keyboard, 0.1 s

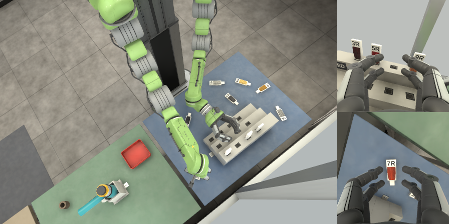R -7 1207 127, 0 100 -2, -93 1 38, 41, tips 18 -29 146, 18 28 146, -18 29 146, -18 -28 147. L 158 1085 279, 68 11 -72, -71 -14 -69, 41, tips 18 28 146, 18 -28 146, -18 -28 147, -18 28 146. Base. Camera 1257, -12 93 35, 99 13 0

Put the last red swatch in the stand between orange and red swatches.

R> f3 x1 L> d17 f4 w15 q2 j2
